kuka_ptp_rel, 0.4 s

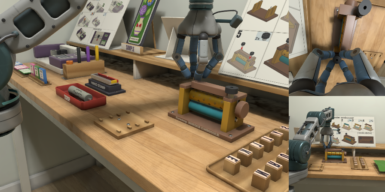R joints 40 -19 47 43 -38 90 -122, 657 -238 121, 0 0 -100, -75 66 0, 25, tips 0 -22 158, 23 0 158, 0 22 158, -22 0 158. Torso joints 482. Base. Camera 87 -639 280, 65 69 -32, 73 -69 1

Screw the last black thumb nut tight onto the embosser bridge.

PTP_REL {A1 1.55, A2 -2.48, A3 -0.12, A4 0.29, A5 3.61, A6 -0.06, A7 10.15}
GRIP(6.6)
SET_thumb({thumb_x 0.0, thumb_y 12.9, thumb_z -7.0})
SET_index({index_x -20.2, index_y 0.0, index_z -10.5})
SET_middle({middle_x 0.0, middle_y -22.6, middle_z -12.4})
SET_ring({ring_x 21.3, ring_y 0.0, ring_z -11.5})
